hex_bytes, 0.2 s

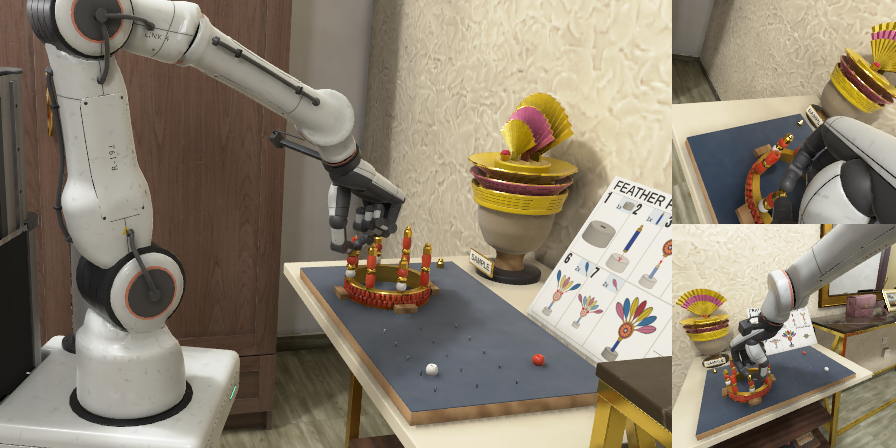R 61 421 1309, 0 100 0, 65 0 76, 1, tips 24 50 155, 26 81 157, 9 64 89, -14 60 80, -31 60 72. Camera 527, 2 27 96, 100 -6 0

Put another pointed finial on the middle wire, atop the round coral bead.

801800800800800800F777FF7F27FF7FF826800800800800800800800800800800
